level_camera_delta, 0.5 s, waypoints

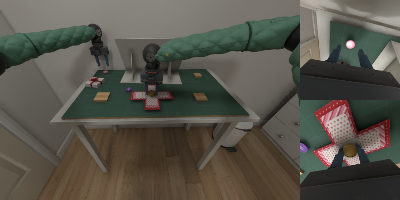R 11 370 514, 0 100 0, 99 0 -14, 41. L -346 329 815, 0 100 0, 100 0 2, 53. Base. Head -1 39. Camera 413, 0 64 77, 100 0 0

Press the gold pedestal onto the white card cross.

R500502500500500500514 L500500500 B500500500
